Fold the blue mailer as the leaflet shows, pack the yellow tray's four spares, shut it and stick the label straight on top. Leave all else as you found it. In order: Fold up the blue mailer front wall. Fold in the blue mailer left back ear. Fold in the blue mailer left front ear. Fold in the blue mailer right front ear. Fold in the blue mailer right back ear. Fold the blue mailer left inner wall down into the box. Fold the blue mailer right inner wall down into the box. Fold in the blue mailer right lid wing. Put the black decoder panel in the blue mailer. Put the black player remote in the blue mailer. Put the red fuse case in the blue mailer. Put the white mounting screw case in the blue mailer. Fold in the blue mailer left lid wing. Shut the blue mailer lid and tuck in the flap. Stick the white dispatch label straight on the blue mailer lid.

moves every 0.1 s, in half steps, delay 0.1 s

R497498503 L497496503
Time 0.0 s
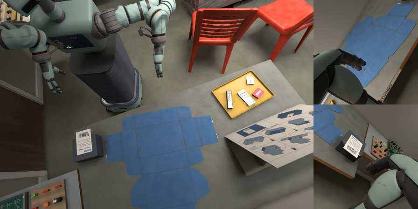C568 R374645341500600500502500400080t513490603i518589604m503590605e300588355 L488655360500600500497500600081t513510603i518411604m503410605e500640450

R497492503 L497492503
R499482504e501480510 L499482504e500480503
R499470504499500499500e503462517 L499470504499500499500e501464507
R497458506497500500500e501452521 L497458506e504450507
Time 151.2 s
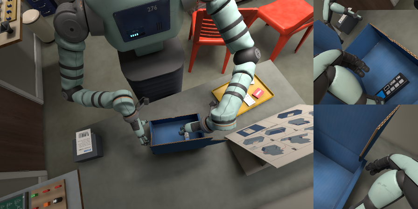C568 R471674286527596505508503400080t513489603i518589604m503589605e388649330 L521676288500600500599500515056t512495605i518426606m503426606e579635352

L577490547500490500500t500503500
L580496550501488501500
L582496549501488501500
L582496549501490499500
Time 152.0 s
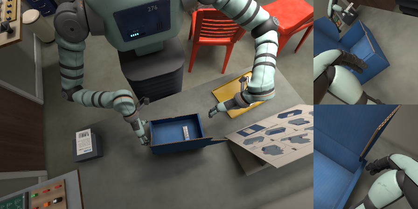C568 R471674286527596505508503400080t513489603i518589604m503589605e388649330 L556673308499600500595501531070t513502605i518419606m503419605e599629382

L579506549501490499500e516480562
L580506547500490500500
L579506549500488500500
L579506549501488499500
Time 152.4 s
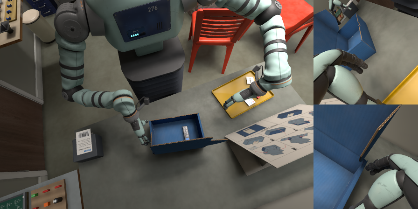C568 R471674286527596505508503400080t513489603i518589604m503589605e388649330 L574674319499600500592501539070t513502605i518419606m503419605e602624397

L577506547501490499500
L573506543501490499500
L563506539501492499500
L546504530501494499500
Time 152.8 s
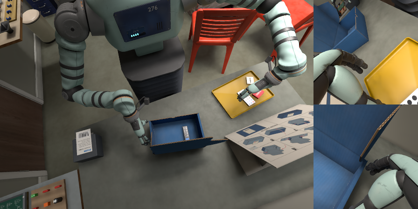C568 R472674286527596505508503400080t513489603i518589604m503589605e388649330 L591676329499600500588501547070t513502605i518419606m503419605e604619407

L528500520499496499500
L513498510
L501496504501498499500
L497496500
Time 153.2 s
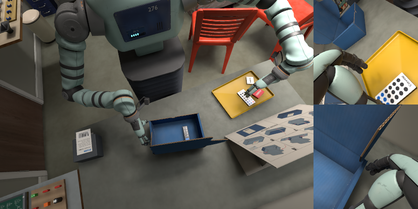C568 R472674286527596505508503400080t513489603i518589604m503589605e388649330 L599677333499600500587501550070t513502605i518419606m503419605e604618411

hold
L496498501t500498500i500502500m501502500
L496506504t500496500i500504500m501505500
L496516504t500498500i500502500m501500500
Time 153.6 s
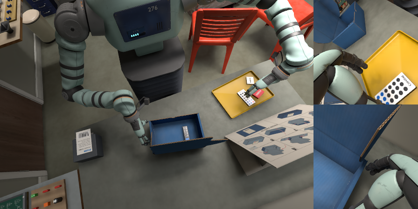C568 R472674286527596505508503400080t513489603i518589604m503589605e388649330 L599678333500600501586500550070t513502605i518420606m503420605e604618411

L494532506t500495500i500502500m500501500
L493546507499500499500t500499500m500502500
L493550507t500496500i500502500m500502500
L493548507t500490500i500507500m500505499
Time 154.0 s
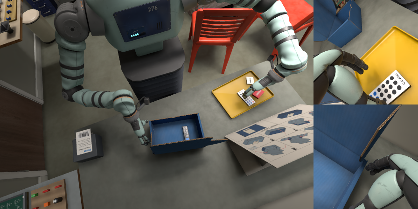C568 R472674286527596505508503400080t513489603i518589604m503589605e388649330 L598685334500600500586500550063t513498605i517423605m504422605e602623411

L496542504t500498500i500501500m500501500
L497534503t500503500i500499500
L497522503
L499512501
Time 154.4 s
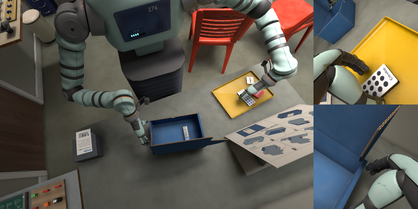C568 R472674286527596505508503400080t513489603i518589604m503589605e388649330 L598695335500600500586500550056t513494605i517425606m504425605e598629409

hold
L497498500
Lt500499500i500502500m500503500
Lt500496500i500504500m500505500
hold
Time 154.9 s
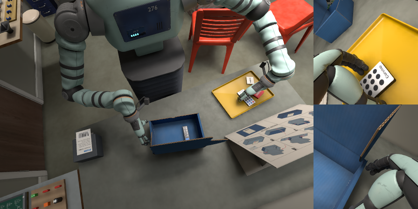C568 R471674286527596505508503400080t513489603i518589604m503589605e388649330 L598698335500600500586500550060t513497605i518425606m504425605e598630409

Li500504500m499505500
Lt500497500i500504500m499505500
Lt500497500i500504500m500505500
Lt500497500i500505500m500505500
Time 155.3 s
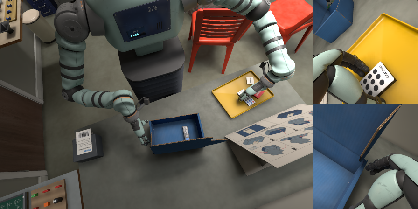C568 R471674286527596505508503400080t513489603i518589604m503589605e388649330 L598698335500600500586500550051t513493605i517430606m503430605e598630409

Lt500497500m500505500
Lt500496500i500505500m500505500
Lt500496500i500505500m500505500
Lt500501500i500505500m500501500
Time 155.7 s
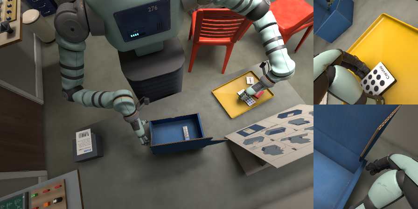C568 R471674286527596505508503400080t513489603i518589604m503589605e388649330 L598697335500600500586500550043t513490605i517434606m503436605e598630409

Li500506500
Lt500499500i500501500m500501500
Lt500491499i500504499m500503499
Lt501484498i500507498m500505499
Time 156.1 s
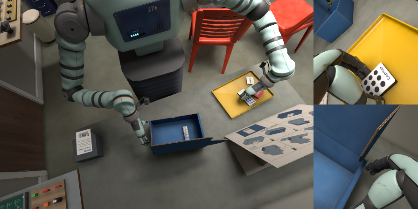C568 R471674286527596505508503400080t513489603i518589604m503589605e388649330 L598697335500600500586500550042t513491605i517438606m503437605e598630409

Lt501481497i500510498m500506498
Lt501483497
Lt501483497i500512498m500508498
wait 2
L499488501
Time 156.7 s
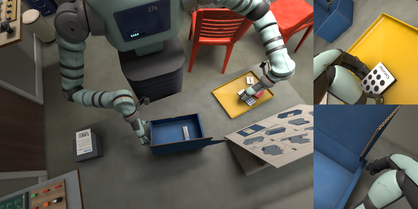C568 R472674286527596505508503400080t513489603i518589604m503589605e388649330 L598697335500600500586500550038t513488604i518438605m503438605e598630409

L499478501
L490464498500502500500
L479454493
L461452483500504500500
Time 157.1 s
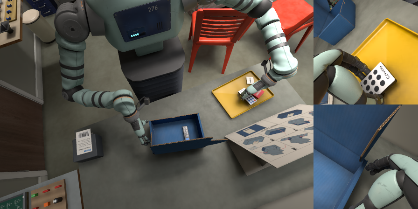C568 R472674286527596505508503400080t513489603i518589604m503589605e388649330 L596692334500600500587500550038t513489604i518439605m503438605e599627410

L442456473500506500500
L427460465500508500500
L418462463499510501500e500508469
L416464460499510501500e498512460
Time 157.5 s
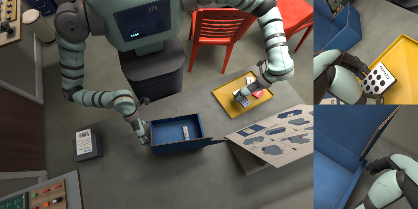C568 R472674286527596505508503400080t513489603i518589604m503589605e388649330 L583683328501600500589499545038t513489604i518439605m503438605e601625407

L414464458500510500500e499512453
L416464460500510500500
L416466460499508501500
L414470461499508501500
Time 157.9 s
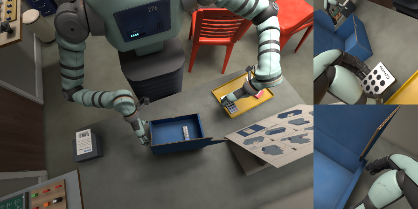C568 R471674286527596505508503400080t513489603i518589604m503589605e388649330 L565676318501600500592499538038t513489604i518439605m503438605e601627397

L414478461499510501500
L411484458500510503500
L411490458500508500500
L411494458500508500500e458528429
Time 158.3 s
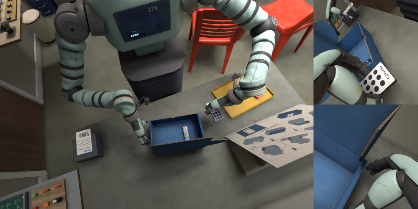C568 R471674286527596505508503400080t513489603i518589604m503589605e388649330 L545672309500600500595500532038t513489604i518439605m503438605e598630382

L411496458499510501500
L411496458499510501500
L411496458499508501500
L411496458499508501500
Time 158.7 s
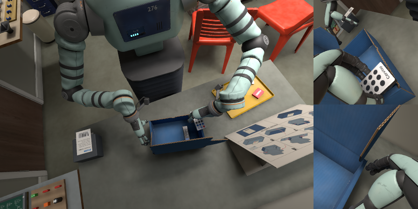C568 R471674286527596505508503400080t513489603i518589604m503589605e388649330 L526672299500600500597500525038t513489604i518439605m503438605e588635365

L411496458499510501500
L411496458497510500500e431508436
L414498458499508499500e427506440
L421506463500508500500
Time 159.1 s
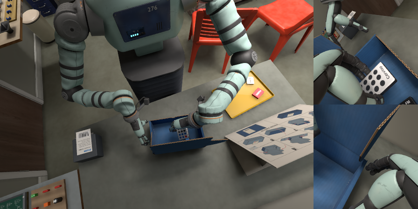C568 R471674286527596505508503400080t513489603i518589604m503589605e388649330 L506672289501600500598499517038t513489604i518439605m503438605e574637350

L430516468499506501500
L451538478499504501500
L472558486
L489572494497502500500
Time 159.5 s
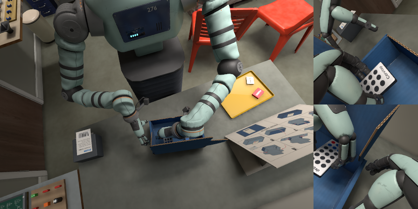C568 R471674286527596505508503400080t513489603i518589604m503589605e388649330 L492679282500600501599499513038t513489604i518439605m503438605e560638341

L499574501
L503562503
L503546503499498501500
L503528503
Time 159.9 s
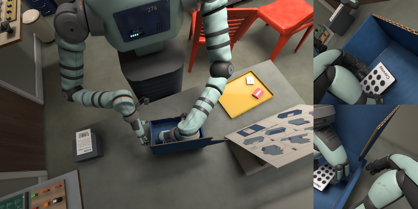C568 R471674286527596505508503400080t513489603i518589604m503589605e388649330 L491694282500600500599500512038t513489604i518439605m503438605e553642343

L503514503t500486498i499508498m501505499
L501504501t500495500i500503500m500502500
Lt500501500i500499500m500499500
Lt500501500i500499500
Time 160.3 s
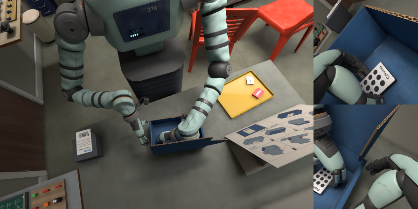C568 R471674286527596505508503400080t513489603i518589604m503589605e388649330 L491698282500600500599500513039t513490605i518438606m503438605e552644344

Lt500502500i500498500m500498500
Lt500502500i500498500m500498500
Lt500505500i500493500m500493500
Lt500503500i500493500m500493500
L500498503t500501500
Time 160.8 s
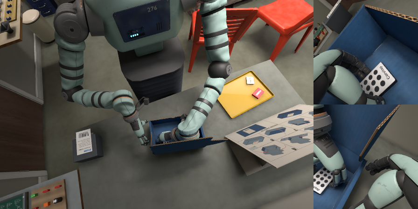C568 R471674286527596505508503400080t513489603i518589604m503589605e388649330 L491698282500600500599500513046t513493605i518434606m503434605e552644344

Lt500498500
hold
hold
L501494501
L501484501
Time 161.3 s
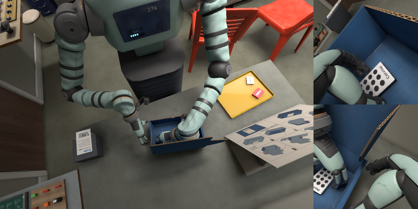C568 R471674286527596505508503400080t513489603i518589604m503589605e388649330 L491698282500600500599500513051t513493605i518429606m503429605e552644344

L500468503
L500444503
L503424503t499503500i500497500m500497500
L510420507t499508500i500491500m500491500
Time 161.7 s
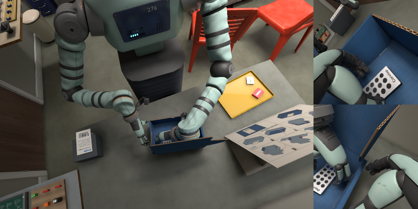C568 R471674286527596505508503400080t513489603i518589604m503589605e388649330 L491691282500600499599500513051t513493605i518429606m503429605e555642343

L521424510500498500500t500514500i500486500m500486500
L542442520501494501500t500513500m500487500
L562462529501490501500i500493499
L579480537500488500500e563502547
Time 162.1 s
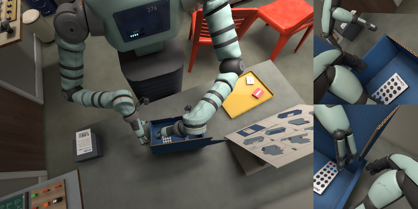C568 R471674286527596505508503400080t513489603i518589604m503589605e388649330 L496675284500600499599500515077t513506605i518415606m503416606e564638343

L589492542501488499500e565506560
L592498545503486500500
L592498545501486501500
L593496543500486500500
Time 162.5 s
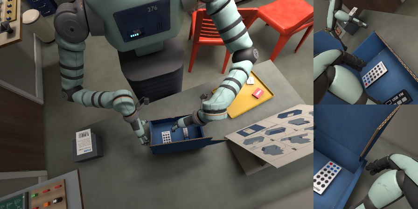C568 R471674286527596505508503400080t513489603i518589604m503589605e388649330 L515673293500600500597500525081t513508604i518413605m503413606e579638355

L590498543501486499500
L590498543501488499500
L592496542500488500500e542482574
L592496542500486500500e536480574
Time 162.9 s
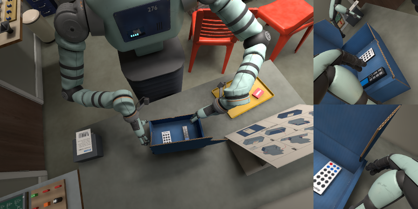C568 R471674286527596505508503400080t513489603i518589604m503589605e388649330 L536673302500600499594500535081t513508604i518413605m503413606e592634372

L590498543501486499500e533474571
L590500543501486499500e529472570
L590502543501486499500e522472568
L589504542501486499500
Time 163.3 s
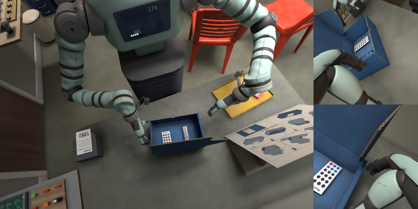C568 R471674286527596505508503400080t513489603i518589604m503589605e388649330 L556673311500600499589500545081t513508604i518413605m503413606e599629389

L589504542500486500500
L590506543500486500500
L590506543501488499500
L589504542501488499500
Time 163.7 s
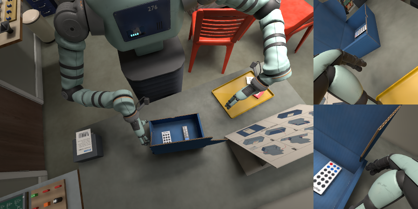C568 R471674286527596505508503400080t513489603i518589604m503589605e388648330 L577674321500600499584501554081t513508604i518413605m503413606e602623403

L589504542501486499500
L587506543501486499500e497490537
L586506542499486499500
L580504539499488499500
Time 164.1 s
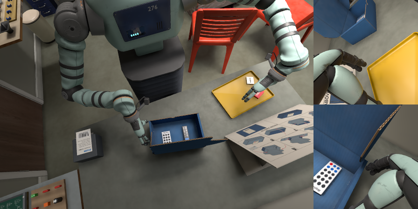C568 R472674286527596505508503400080t513489603i518589604m503589605e388648330 L597676330500600500578500563081t513508604i518413605m503413606e603619412

L570502535501490499500
L552502525501492499500
L532500516501494499500
L514498509
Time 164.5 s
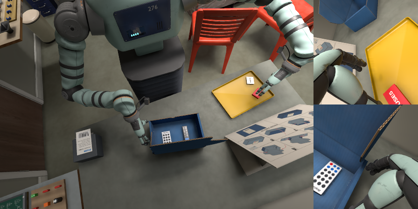C568 R472674286527596505508503400080t513489603i518589604m503589605e388649330 L613677337499600499573501569081t513508604i518413605m503413606e602618415

L501496504
hold
hold
L497506503t500495501i500502501m500502500
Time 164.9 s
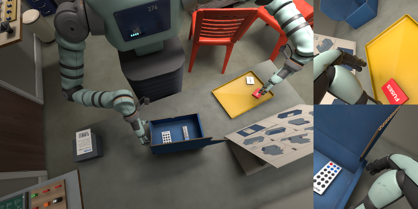C568 R471674286527596505508503400080t513489603i518589604m503589605e388649330 L615677338500600500572500570081t513508604i518413605m503413606e603617416

L497518503i500504501m500504500
L494534503i500504500m500504500
L493546504499498499500i500499500m501500500
L494550503t500493501i500502501m500501500
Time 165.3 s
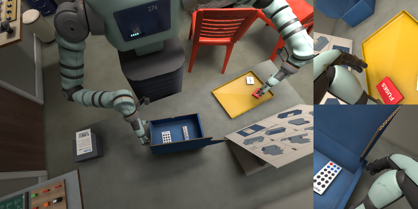C568 R472674286527596505508503400080t513489603i518589604m503589605e388649330 L615684339500600500572500570074t513504605i518418606m503417605e601620415

L494548503t500499500i500501500
L496542504t500494501i500506501m500503500
L497534503t500489501i500508501m500505500
L499522501t500486501i500507500m500505500
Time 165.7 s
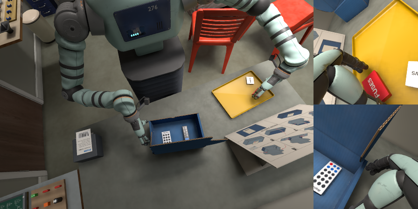C568 R472674286527596505508503400080t513489603i518589604m503589605e388649330 L614695339500600500571500570066t513499605i518423607m503418605e598627413

L499512501t500489500i500504499m500504500
Lt500510499i500486497m500500499
Lt500514498i500490497m500496500
Lt500511498i500487497m500505500
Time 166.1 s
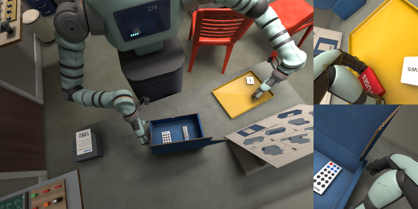C568 R471674286527596505508503400080t513489603i518589604m503589605e388649330 L614697339500600500571500570060t512494606i517421607m503422605e597629412

Lt500506499m500505500
hold
Lm500505500
Lm500505500
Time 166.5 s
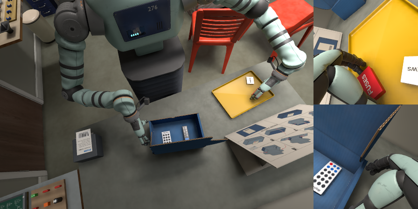C568 R472674286527596505508503400080t513489603i518589604m503589605e388649330 L614698339500600499571500570072t512504605i518413605m503425605e597630412

Lm500505500
Lm500505500
Lm500505500
Lm500505500
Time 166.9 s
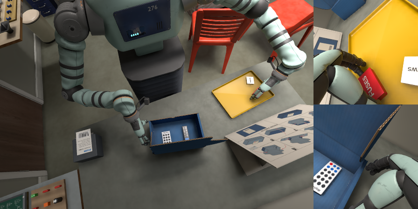C568 R472674286527596505508503400080t513489603i518589604m503589605e388649330 L614698339500600499571500570070t512504605i518413605m503430605e597630412

Lm500505500
Lm500505500
Lm500505500
Lm500505500
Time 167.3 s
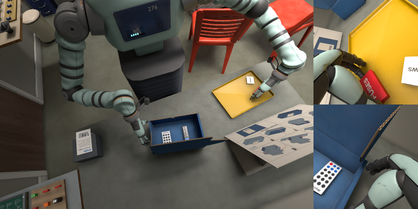C568 R472674286527596505508503400080t513489603i518589604m503589605e388649330 L614698339500600500571500570067t512504605i518413605m503436605e597630412

Lm500504500
Lm500504500
Li500501501m500499500
Lt500493501i500507502m500501500
Lt501486501i500511502m500503499
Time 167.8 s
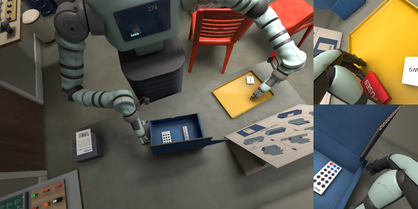C568 R472674286527596505508503400080t513489603i518589604m503589605e388649330 L614698339500600500571500570066t512504605i518412605m503440605e597630412

Lt501482501i500512502m500505498
Lt500485501m500507498
Li500501500m500510498
Li500497499m501512497
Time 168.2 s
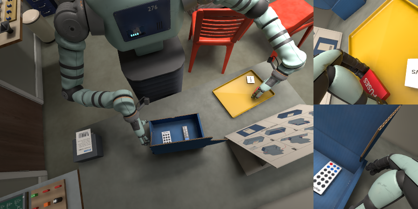C568 R471674286527596505508503400080t513489603i518589604m503589605e388649330 L614697339500600499571500570053t514497605i517427608m503437605e597629412

Lt498489500
hold
hold
L499490501
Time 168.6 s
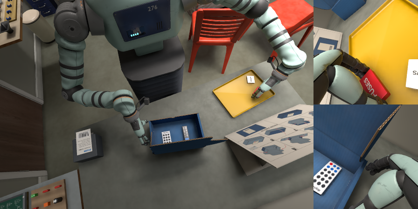C568 R471674286527596505508503400080t513489603i518589604m503589605e388649330 L614697339500600499571500570053t514497606i517427608m504437606e597629412

L496478501
L486464497500502500500t498490500i500500499m500510497
L473454493500504500500
L455454485500506500500
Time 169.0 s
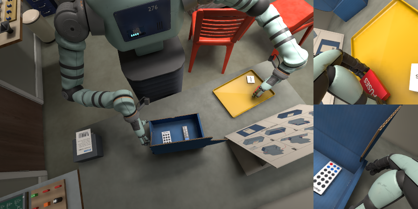C568 R472674286527596505508503400080t513489603i518589604m503589605e388649330 L613694339500600500572500570052t513498605i517428608m504437606e598627413

L434458478500510500500
L417464472500514500500
L408470469499514501500
L407472468500514503500
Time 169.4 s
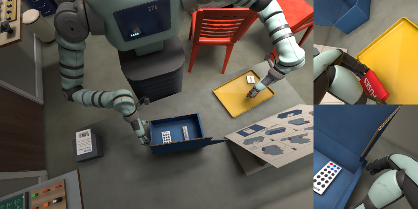C568 R471674286527596505508503400080t513489603i518589604m503589605e388649330 L600685334501600500577499564051t513498605i517431608m503437606e600623414

L406470467501516501500
L404470465500516500500
L404470468499514501500
L404470468499514501500
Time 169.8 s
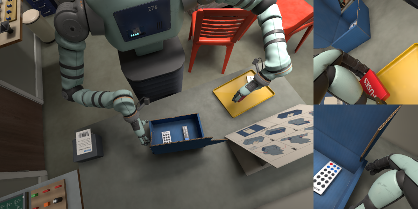C568 R472674286527596505508503400080t513489603i518589604m503589605e388649330 L579679326501600500583499555051t513498605i517431608m503437606e601624408

L404472468499516501500
L406476467499516501500e489528438
L404480465500514500500e484532432
L403484467500514500500e478530429
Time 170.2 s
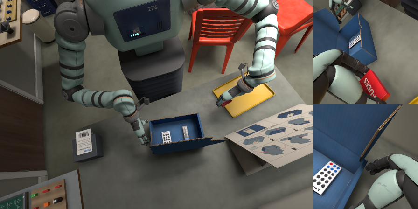C568 R471674286527596505508503400080t513489603i518589604m503589605e388649330 L559674319501600500589499545051t513498605i517431608m503437606e601627397

L401490468499516501500
L403494467500516503500
L403496467500514503500
L403496467499514501500
